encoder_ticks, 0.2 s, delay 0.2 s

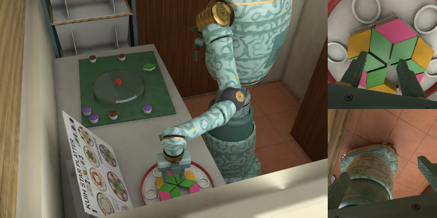R joints 32 44 -70 119 72 -103 101, 293 -175 -7, 0 1 -100, 0 -100 -1, 110. L joints -40 26 80 80 86 -115 -79, -63 687 57, -1 1 -100, -71 -70 0, 50. Torso joints 377. Base. Camera -429 1288 1034, 41 -61 -67, -83 -56 0
2411,2544,1247,3399,2862,873,3198,110,1596,2345,2956,2962,3032,739,1152,50,377,0,0,2048

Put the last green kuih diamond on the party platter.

2411,2544,1247,3398,2861,874,3196,110,1585,2258,2861,3235,3088,662,1325,50,377,0,0,2048
